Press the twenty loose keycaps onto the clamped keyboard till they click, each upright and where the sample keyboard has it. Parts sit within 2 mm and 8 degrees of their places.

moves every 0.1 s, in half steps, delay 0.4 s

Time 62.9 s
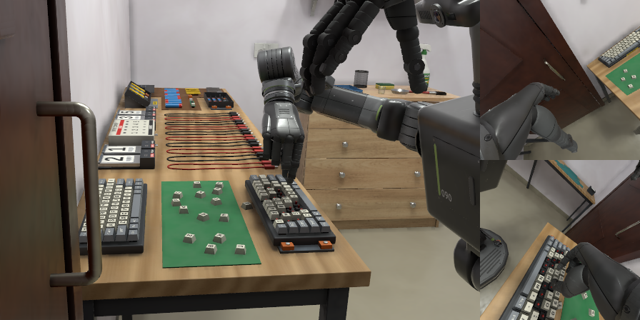C516 R525573480500600500511500401012t515528624i515566626m507544574r491540566l479539559e540548575 L533515381500600500599500517096t515512623i521394624m504394625r487393622l472396602e601519347

R499546498
R502530504
R500526509
R499510512i499506502
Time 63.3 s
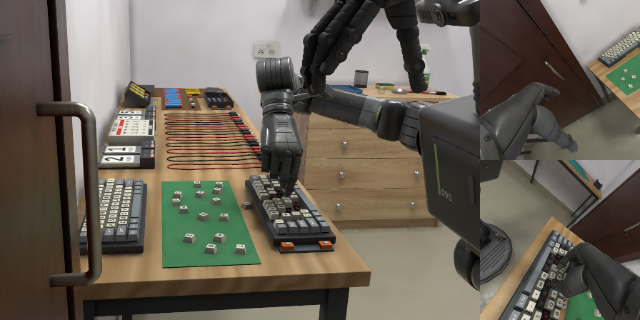C516 R524581480500600508512508401012t515528624i515566625m507544574r491540566l479539559e538549573 L533514381500600500599500517096t515512623i521394624m504394625r487393622l472396602e601518347

R499494512i499507503
R500478509i499507503
R502468504
R504470503i499500500
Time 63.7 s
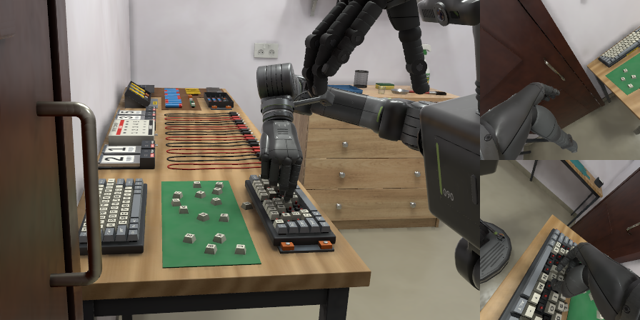C516 R524582479499600507512507401009t515528624i516561624m507544574r491540566l479539559e538549572 L533515380500600500599500517096t515512623i521394624m504394625r487393622l472396602e601518346

Ri500498499
Ri500497499
hold
hold
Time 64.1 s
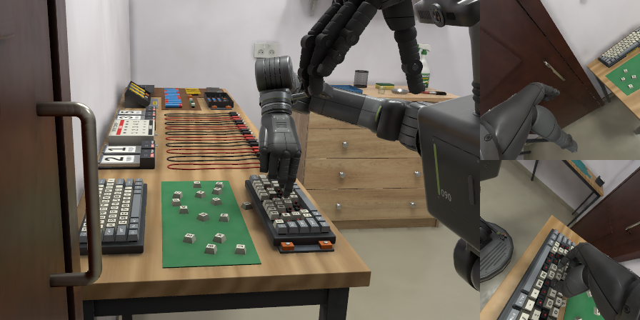C516 R524579480500600509512509401013t515528624i515568627m507544574r491540566l479539559e537548572 L532515381500600500599500517096t515512623i521394624m504394625r487393622l472396602e601518347

R486490487500504500500
R464482472498510501500
R434482449496518500500e471484450
R412488434494524501500e466486437
R400496424494526501500e463494427
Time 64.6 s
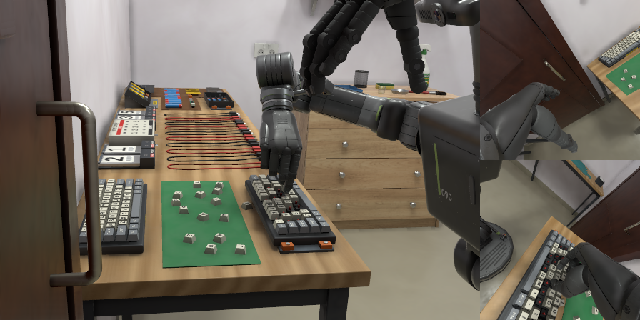C516 R524578480500600509511509401012t515528624i515566626m507544574r491540566l479539559e537547572 L533514381500600500599500517096t515512623i521394624m504394625r487393622l472396602e601518347

R399502422494528501500e465494419
R399514422494528501500
R401522426493528504500
R412536434493524504500
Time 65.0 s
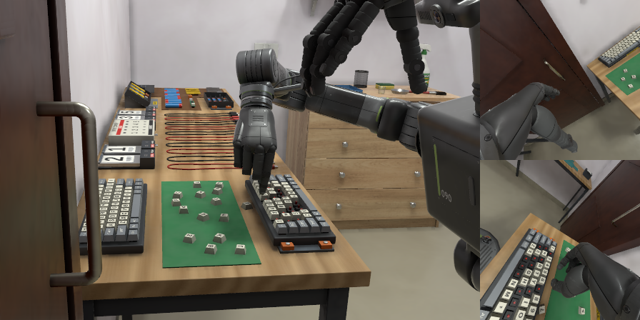C516 R507575467501600506497506400012t515528624i515566626m507544574r491540566l479539559e531544559 L533515381500600500599500517096t515512623i521394624m504394625r487393622l472396602e601519347

R425542445493520504500
R452542465495514503500
R474538482e493514479
R493522495e499506494
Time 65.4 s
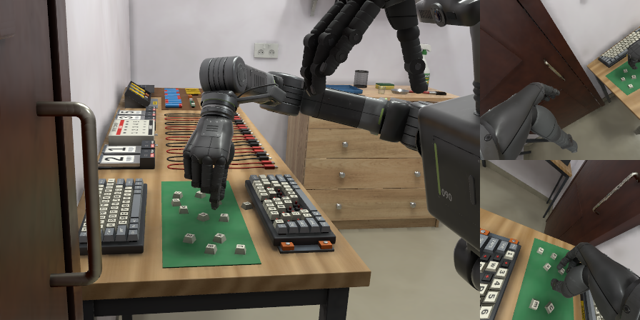C516 R490578454501600503480503402012t515528624i515566626m507544574r491540566l479539559e526545546 L533515381500600500599500517096t515512623i521394624m504394625r487393622l472396602e601518346

Re499502498
hold
hold
hold
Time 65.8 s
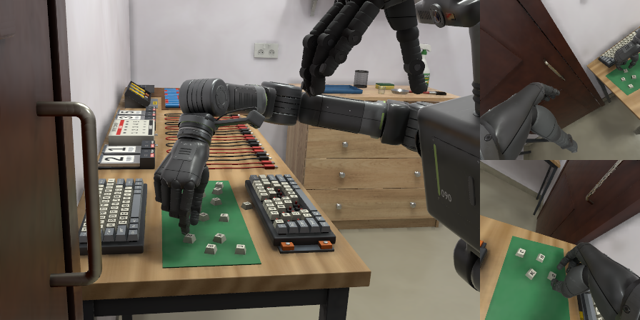C516 R481586447501600500472501404012t515528624i515566626m507544574r491540566l479539559e524549537 L533515380500600500599500517096t515512623i521394624m504394625r487393622l472396602e601518347

R502514504500504500500t500505500i501493500
R502526504500506500500
R502524504t500505500i501493500
Rt500505500i501493500
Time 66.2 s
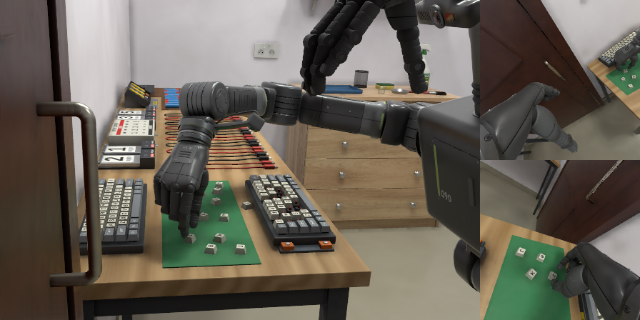C516 R481587446500600500472500404012t515528624i515566626m507544574r491540566l479539559e524549537 L533515380500600500599500517096t515512623i521394624m504394625r487393622l472396602e601519347

Rt500502499i500497499
R502500504t501505498i501494497m500500498r499501498l500500499
R501490502m500500497r500500497l501500497
R504478503500502500500t500508498i501493498m500500497r500500497
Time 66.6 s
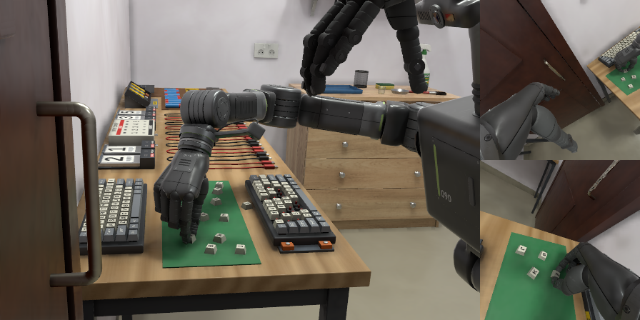C516 R481590447500600500470500405004t515533625i516559626m507544574r491540566l479539559e524550538 L533515381500600500599500517096t515512623i521394624m504394625r487393622l472396602e601519347

R517474507498510501500t500507499m500500497r500500497l501500497
R532482510500522500500
R542490514500544500500m500500497r500501498l500501499
R546494514500566500500
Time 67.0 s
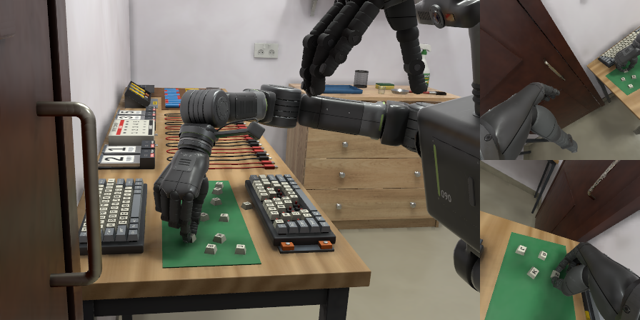C516 R481590447500600500470500405003t515533624i516557625m507544572r490540563l479539557e524550538 L533515381500600500599500517096t515512623i521394624m504394625r487393622l472396602e601519347

R546498514500582500500e507470510
R542496511500590500500e502476487
R537492510500594500500e498472462
R534488509500598500500e497462445
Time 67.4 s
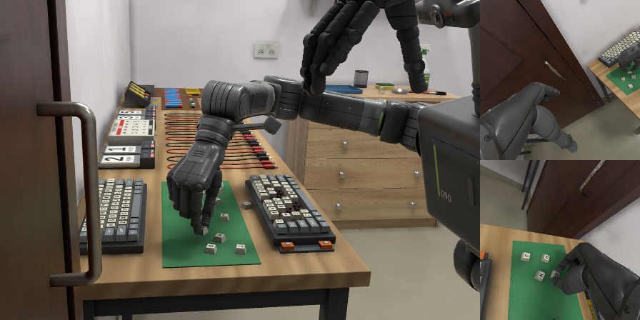C516 R487587448500600500450500413003t515533625i516557626m507544568r490541561l479540555e525546542 L533514381500600500599500517096t515512623i521394624m504394625r487393622l472396602e601519347

R534486509500600500500e498460428
R534484509500598500500e503454421
R532482510499598498500e507456417
R532482510501598497500e512458412
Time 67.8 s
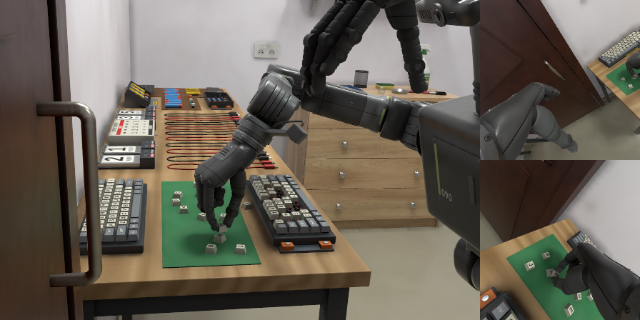C516 R495586451500600500410500457003t515533625i516557626m507544568r490541560l479540555e526540542 L533515381500600500599500517096t515512623i521394624m504394625r487393622l472396602e601518347

R535484511501598497500e523442413 Le498498501
R537486510502598499500e539426411
R538486511502598499500e550420416
R541488512501598497500e540450426
